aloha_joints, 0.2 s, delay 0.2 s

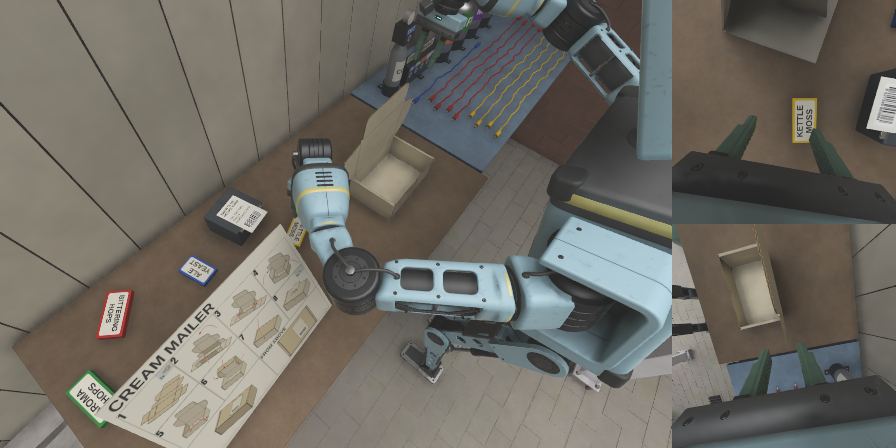R joints 121 25 -84 66 102 -96 -53, 597 -151 334, 1 19 -98, 99 11 3, 36. L joints 92 42 -76 80 73 -101 140, 540 332 106, -12 18 -98, 97 25 -7, 74. Torso joints 459. Base. Camera 206 652 858, 31 -41 -86, -71 -70 7
[1.609, 0.738, -1.334, 1.402, 1.270, -1.757, 2.445, 0.67, 2.115, 0.436, -1.459, 1.145, 1.786, -1.683, -0.930, 0.33, 0.459, 0.000, 0.000, 0.000]

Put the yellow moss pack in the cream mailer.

[1.626, 0.637, -1.342, 1.172, 1.210, -1.750, 2.570, 0.67, 2.111, 0.436, -1.460, 1.145, 1.786, -1.681, -0.930, 0.33, 0.459, 0.000, 0.000, 0.000]
